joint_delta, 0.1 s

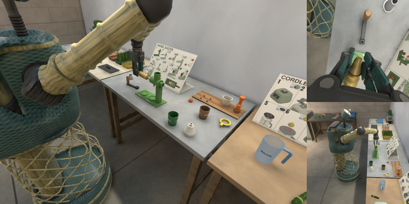R joints 132 28 55 119 -62 -64 -25, 601 -27 151, 1 1 -100, 99 14 1, 28. Torso joints 507. Base. Camera 114 -908 586, 48 67 -56, 83 -56 3

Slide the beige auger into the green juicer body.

R502526493505492488483472 B500500500
